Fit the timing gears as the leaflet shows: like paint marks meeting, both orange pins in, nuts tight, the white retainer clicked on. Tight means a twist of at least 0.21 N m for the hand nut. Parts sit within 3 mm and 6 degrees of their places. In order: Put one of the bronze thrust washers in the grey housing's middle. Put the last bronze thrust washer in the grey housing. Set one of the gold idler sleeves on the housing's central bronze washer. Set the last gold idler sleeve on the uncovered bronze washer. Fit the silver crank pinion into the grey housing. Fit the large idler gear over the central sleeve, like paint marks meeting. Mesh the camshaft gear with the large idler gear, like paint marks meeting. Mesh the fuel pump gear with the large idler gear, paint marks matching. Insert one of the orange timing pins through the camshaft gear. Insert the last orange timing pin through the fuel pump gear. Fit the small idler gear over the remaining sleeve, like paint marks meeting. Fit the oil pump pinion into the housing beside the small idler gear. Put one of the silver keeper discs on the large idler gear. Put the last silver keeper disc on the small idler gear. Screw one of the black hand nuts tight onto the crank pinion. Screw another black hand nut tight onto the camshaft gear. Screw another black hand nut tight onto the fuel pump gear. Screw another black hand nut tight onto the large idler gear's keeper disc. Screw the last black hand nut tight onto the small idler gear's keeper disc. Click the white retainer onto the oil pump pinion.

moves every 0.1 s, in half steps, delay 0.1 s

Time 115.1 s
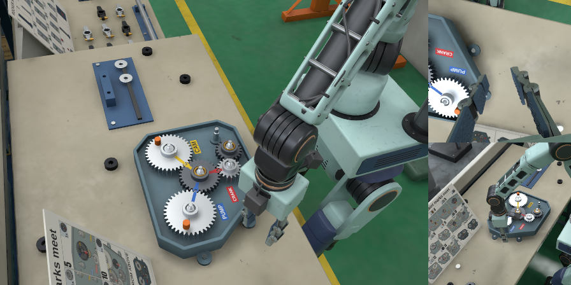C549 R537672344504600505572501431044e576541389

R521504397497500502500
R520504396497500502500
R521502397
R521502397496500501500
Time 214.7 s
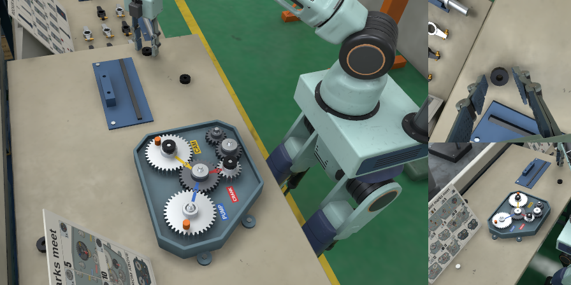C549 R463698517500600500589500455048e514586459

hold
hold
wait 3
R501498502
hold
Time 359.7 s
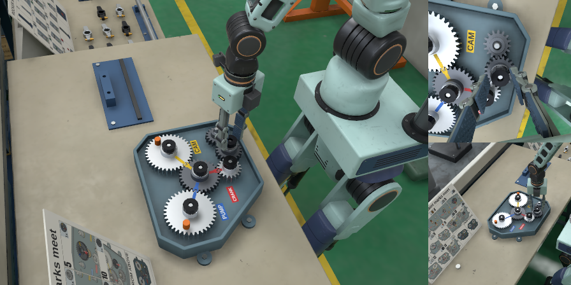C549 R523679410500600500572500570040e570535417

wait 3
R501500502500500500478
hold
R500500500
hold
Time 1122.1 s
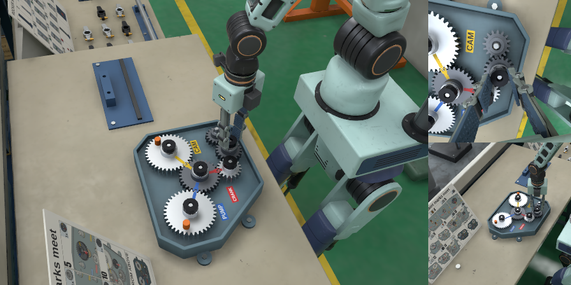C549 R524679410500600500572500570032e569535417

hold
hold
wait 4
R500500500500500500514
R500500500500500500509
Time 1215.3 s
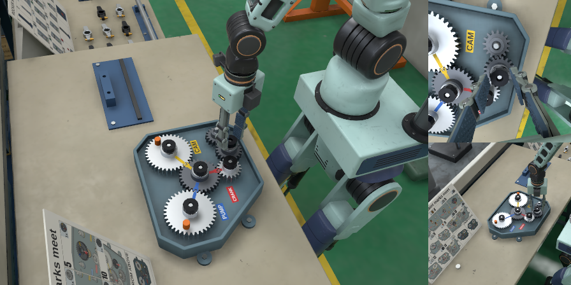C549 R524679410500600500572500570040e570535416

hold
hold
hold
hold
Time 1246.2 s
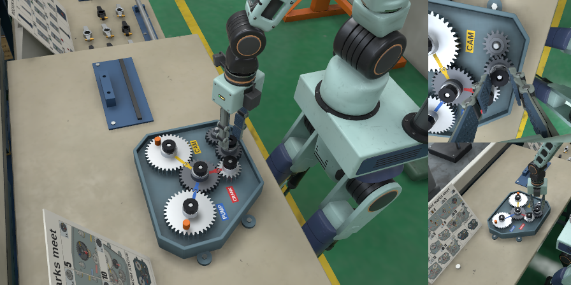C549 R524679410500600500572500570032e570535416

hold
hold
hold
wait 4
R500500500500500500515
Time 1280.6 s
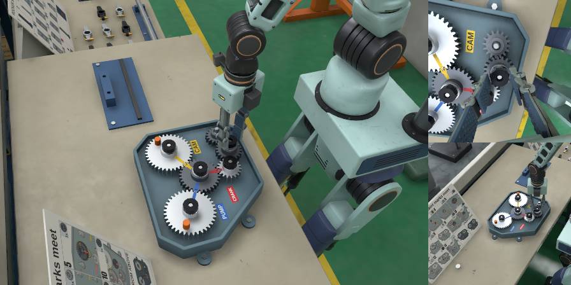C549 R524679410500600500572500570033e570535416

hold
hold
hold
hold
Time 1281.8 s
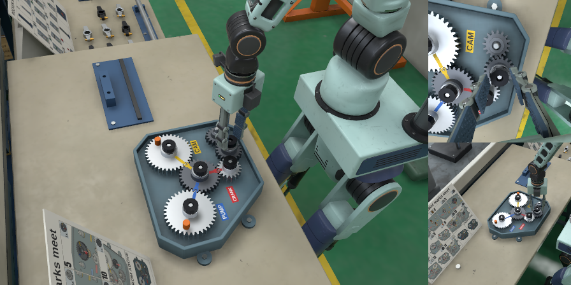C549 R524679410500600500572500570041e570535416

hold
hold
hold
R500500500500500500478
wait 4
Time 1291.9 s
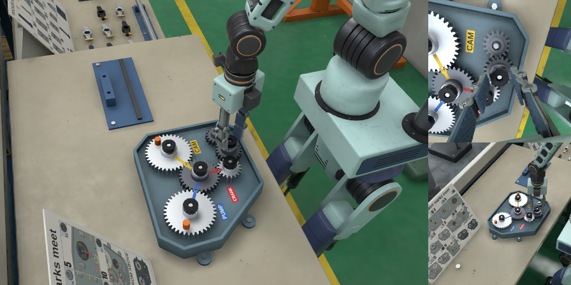C549 R524679410500600500572500570039e570535416

hold
hold
hold
hold
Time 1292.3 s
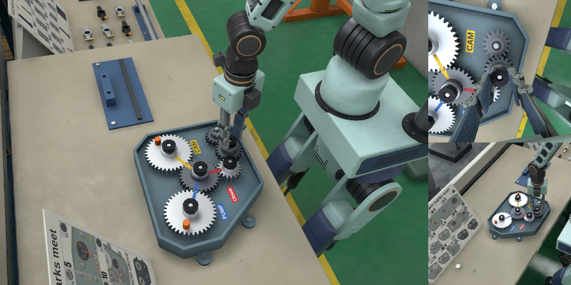C549 R524679410500600500572500570031e570535416

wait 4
R500500500500500500514
R500500500500500500509
hold
hold
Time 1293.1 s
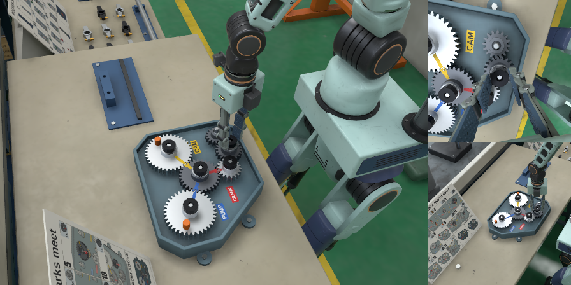C549 R524679410500600500572500570039e570535416

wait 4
R500500500500500500478
hold
hold
hold
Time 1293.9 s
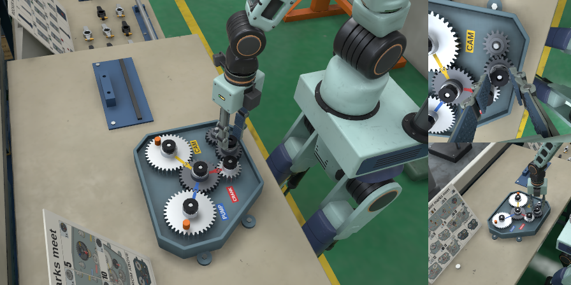C549 R524679410500600500572500570033e570535416

hold
hold
hold
hold
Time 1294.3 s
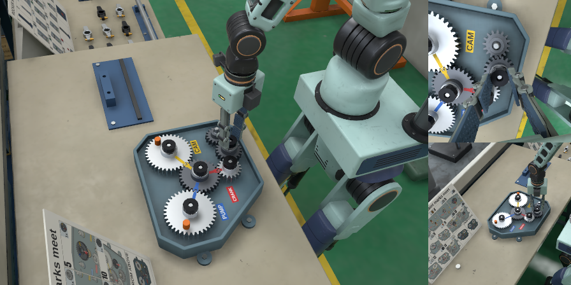C549 R524679410500600500572500570031e570535416

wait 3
R500500500500500500515
R500500500500500500509
hold
hold
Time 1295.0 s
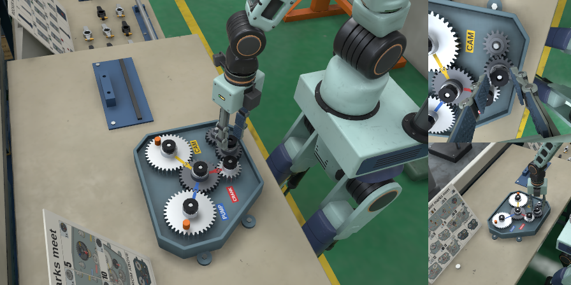C549 R524679410500600500572500570040e570535416

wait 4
R500500500500500500478
hold
hold
hold
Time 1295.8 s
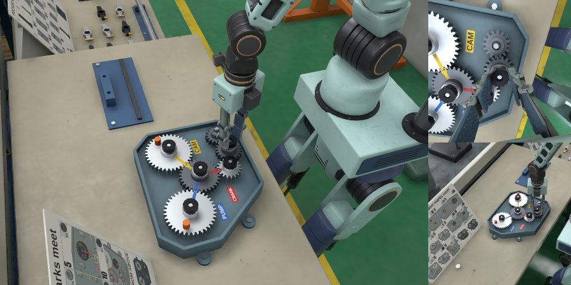C549 R524679410500600500572500570032e570535416

hold
hold
hold
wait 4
R500500500500500500515
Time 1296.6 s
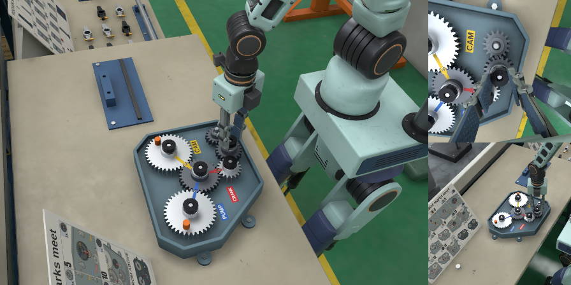C549 R524679410500600500572500570031e570535416

R500500500500500500509
hold
hold
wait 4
R500500500500500500478
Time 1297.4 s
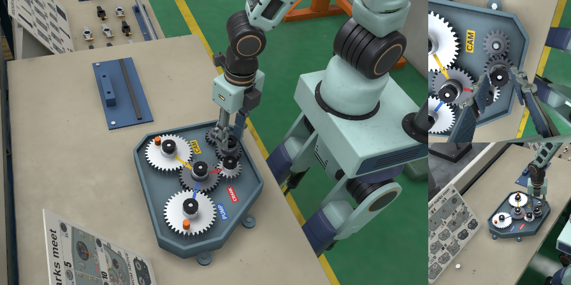C549 R524679410500600500572500570041e570535416

hold
hold
hold
hold
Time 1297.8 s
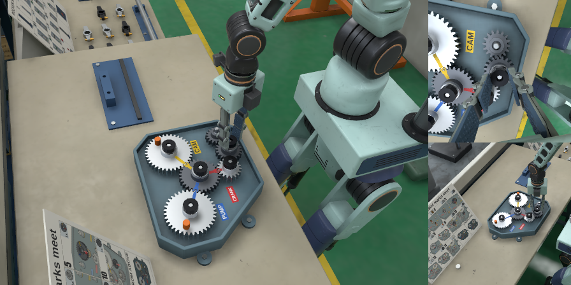C549 R524679410500600500572500570032e570535416

hold
hold
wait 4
R500500500500500500515
R500500500500500500509
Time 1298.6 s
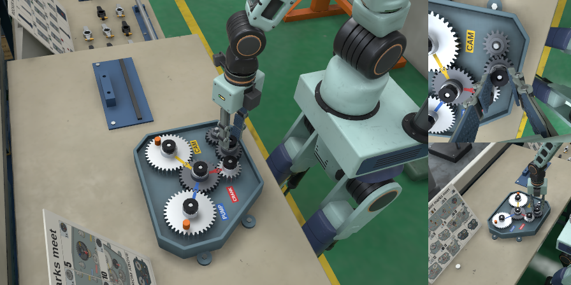C549 R524679410500600500572500570031e570535416

hold
hold
hold
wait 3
R500500500500500500478
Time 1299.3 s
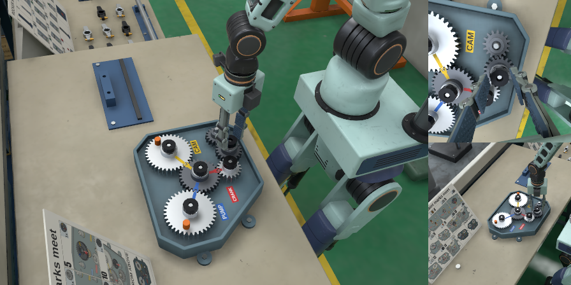C549 R524679410500600500572500570040e570535416

hold
hold
hold
hold
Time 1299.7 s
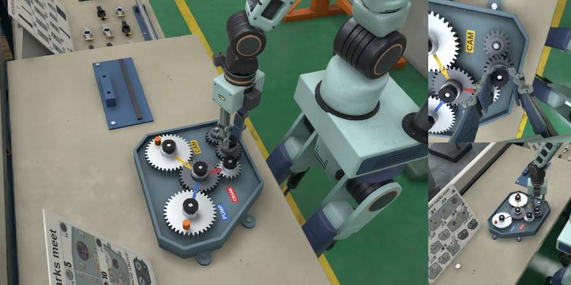C549 R524679410500600500572500570032e570535416

hold
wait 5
R500500500500500500514
R500500500500500500509
hold
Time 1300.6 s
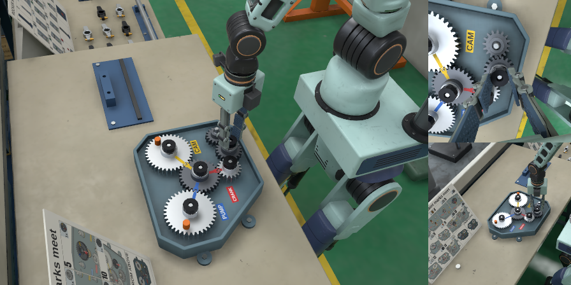C549 R524679410500600500572500570031e570535416

hold
hold
hold
hold
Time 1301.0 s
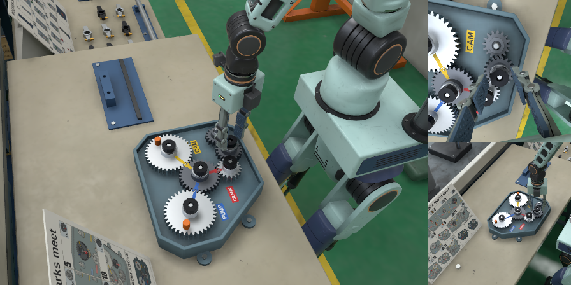C549 R524679410500600500572500570045e570535416

hold
R500500500500500500478
hold
hold
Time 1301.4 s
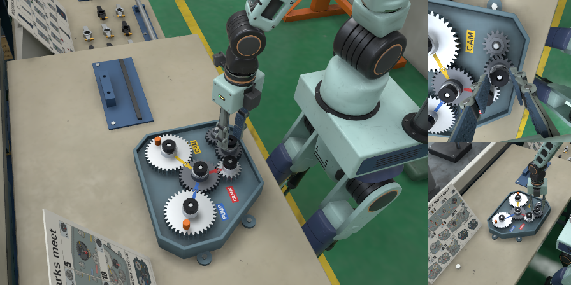C549 R524679410500600500572500570035e570535416

hold
hold
hold
hold
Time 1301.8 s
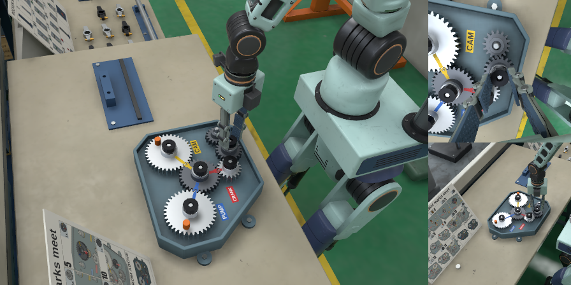C549 R524679410500600500572500570031e570535416

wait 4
R500500500500500500514
R500500500500500500509
hold
hold
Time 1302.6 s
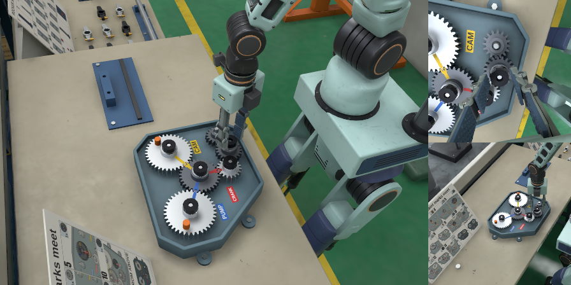C549 R524679410500600500572500570041e570535416

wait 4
R500500500500500500478
hold
hold
hold
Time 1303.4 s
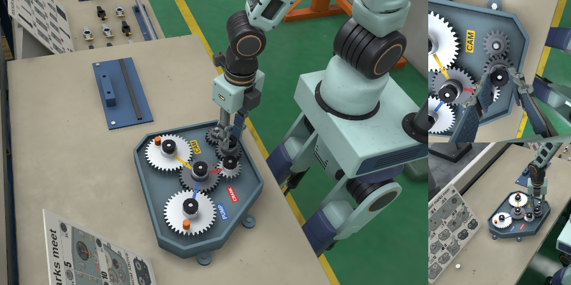C549 R524679410500600500572500570032e570535416

hold
hold
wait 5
R500500500500500500514
R500500500500500500509
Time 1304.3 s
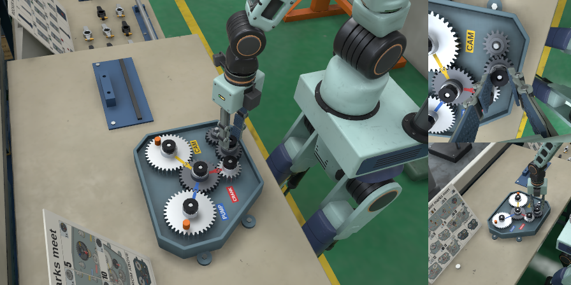C549 R524679410500600500572500570031e570535416

hold
hold
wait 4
R500500500500500500478
hold
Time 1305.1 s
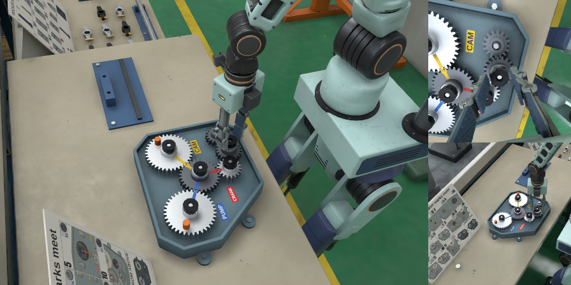C549 R524679410500600500572500570041e570535416

hold
hold
hold
hold
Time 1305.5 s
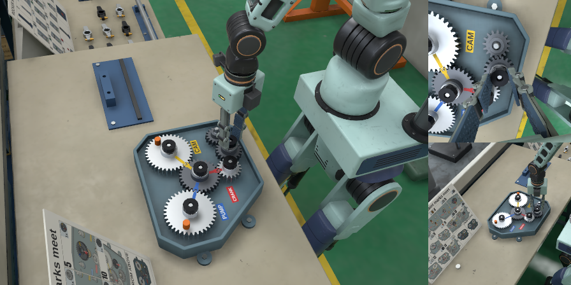C549 R524679410500600500572500570032e570535416

hold
hold
hold
hold
hold
R500500500500500500514
R500500500500500500509
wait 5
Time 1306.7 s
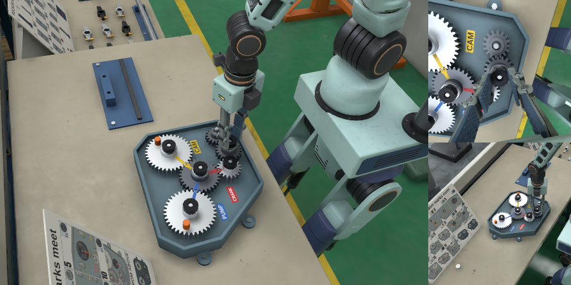C549 R524679410500600500572500570035e570535416

hold
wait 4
R500500500500500500478
hold
hold
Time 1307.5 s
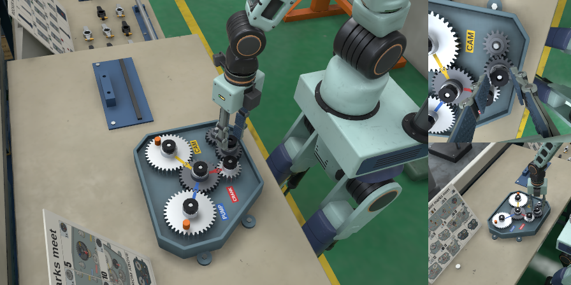C549 R524679410500600500572500570039e570535416

hold
hold
hold
hold
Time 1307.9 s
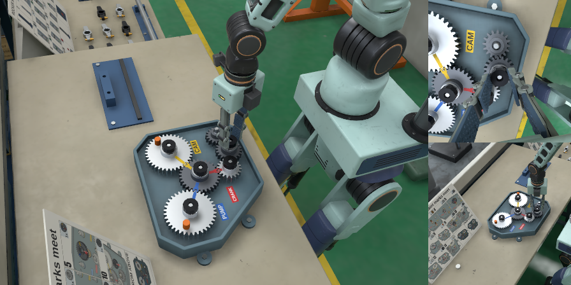C549 R524679410500600500572500570031e570535416

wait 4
R500500500500500500515
R500500500500500500509
hold
hold
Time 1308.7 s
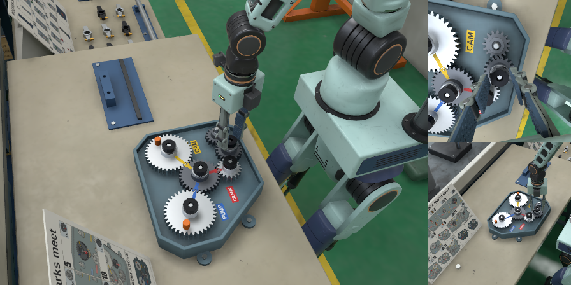C549 R524679410500600500572500570041e570535416

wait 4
R500500500500500500478
hold
hold
hold
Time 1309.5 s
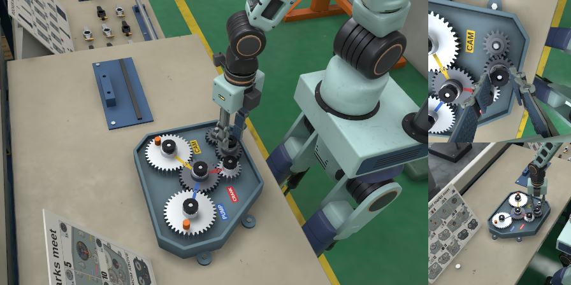C549 R524679410500600500572500570033e570535416

hold
hold
hold
hold
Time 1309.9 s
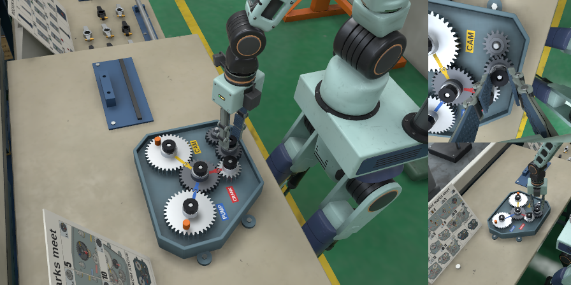C549 R524679410500600500572500570031e570535416

hold
hold
hold
R500500500500500500515
R500500500500500500509
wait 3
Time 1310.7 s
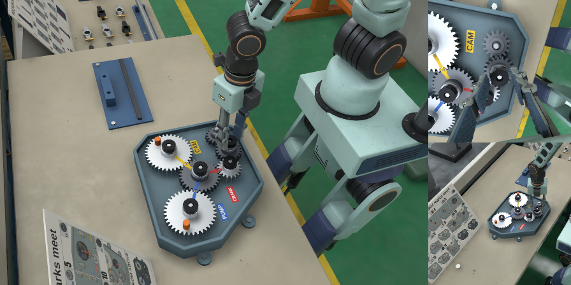C549 R524679410500600500572500570041e570535416

hold
hold
hold
R500500500500500500478
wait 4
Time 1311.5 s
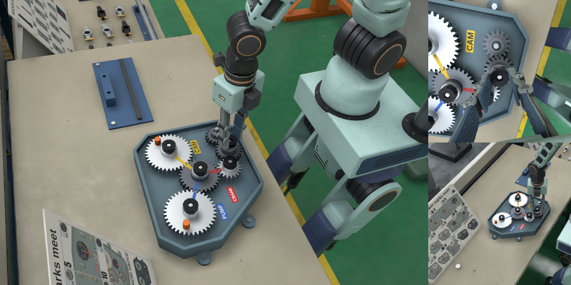C549 R524679410500600500572500570032e570535417

hold
hold
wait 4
R500500500500500500515
R500500500500500500509
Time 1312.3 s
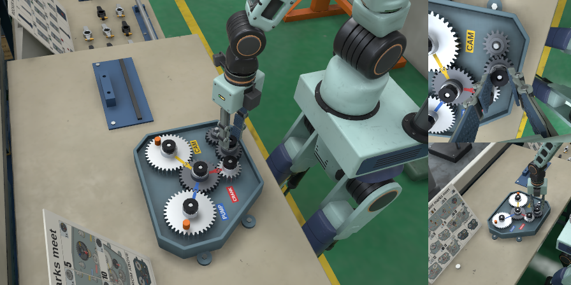C549 R524679410500600500572500570031e570535416

hold
hold
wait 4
R500500500500500500478
hold
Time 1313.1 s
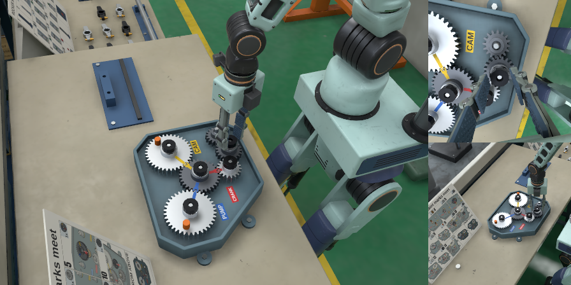C549 R524679410500600500572500570040e570535416

hold
hold
hold
hold
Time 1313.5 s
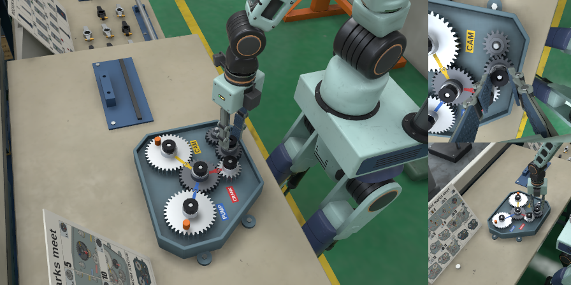C549 R524679410500600500572500570032e570535416

hold
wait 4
R500500500500500500514
R500500500500500500509
hold
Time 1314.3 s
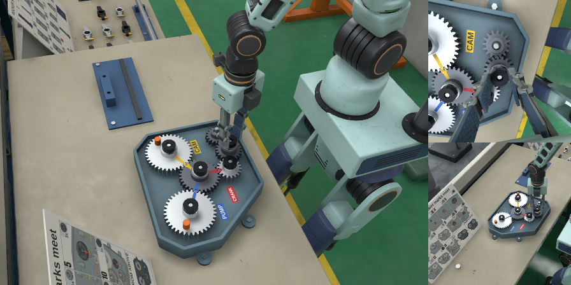C549 R524679410500600500572500570034e570535416

hold
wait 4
R500500500500500500478
hold
hold
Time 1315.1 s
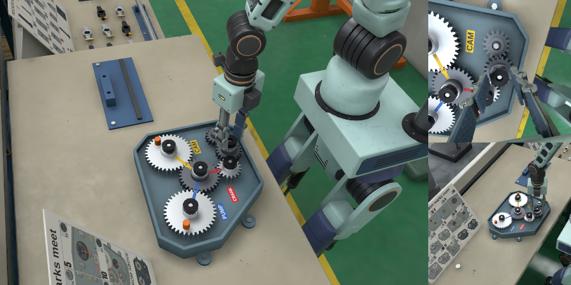C549 R524679410500600500572500570038e570535416

hold
hold
hold
hold
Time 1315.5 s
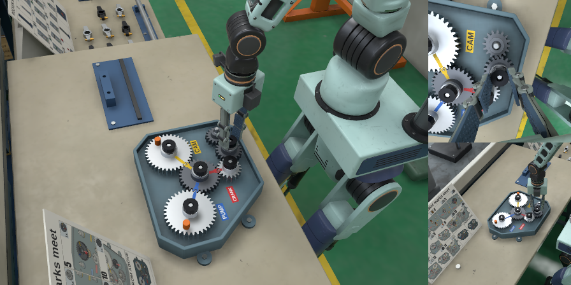C549 R524679410500600500572500570031e570535416

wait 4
R500500500500500500515
R500500500500500500509
hold
hold
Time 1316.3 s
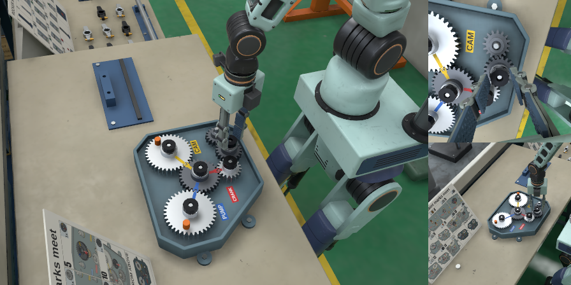C549 R524679410500600500572500570041e570535416

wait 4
R500500500500500500478
hold
hold
hold
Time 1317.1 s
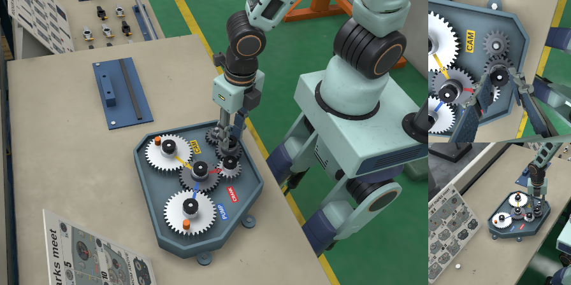C549 R524679410500600500572500570032e570535416

hold
hold
hold
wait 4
R500500500500500500514
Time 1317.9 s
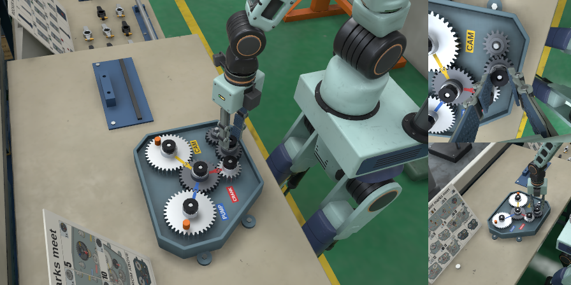C549 R524679410500600500572500570031e570535416

R500500500500500500509
hold
hold
hold
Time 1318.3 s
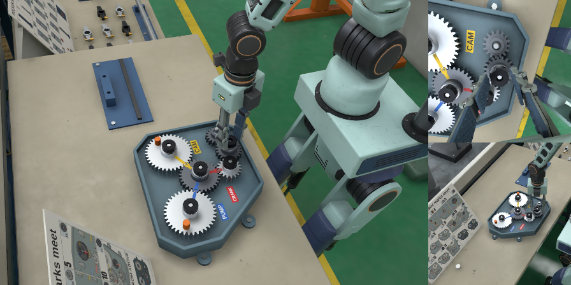C549 R524679410500600500572500570041e570535416

hold
hold
hold
R500500500500500500478
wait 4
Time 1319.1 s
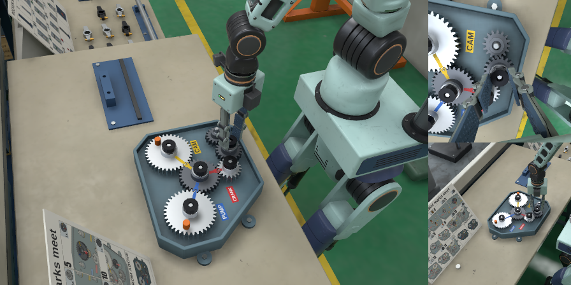C549 R524679410500600500572500570032e570535416

hold
hold
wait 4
R500500500500500500515
R500500500500500500509
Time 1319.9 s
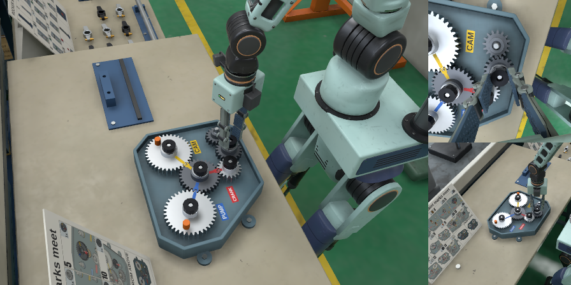C549 R524679410500600500572500570031e570535416

hold
hold
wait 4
R500500500500500500478
hold
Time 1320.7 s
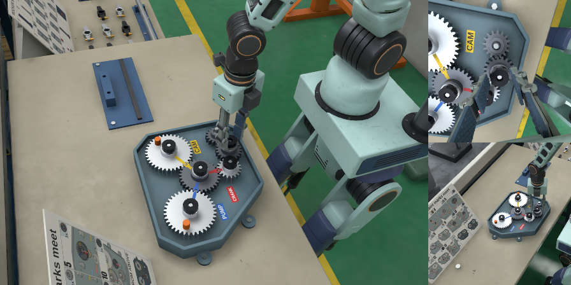C549 R524679410500600500572500570041e570535416

hold
hold
hold
hold
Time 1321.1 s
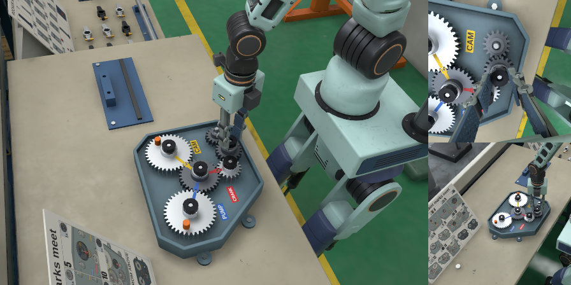C549 R524679410500600500572500570032e570535416

hold
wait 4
R500500500500500500514
R500500500500500500509
hold
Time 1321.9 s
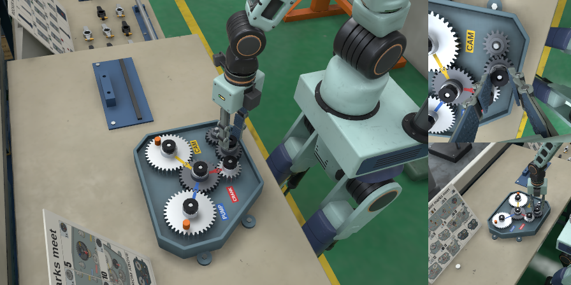C549 R524679410500600500572500570036e570535416

hold
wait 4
R500500500500500500478
hold
hold
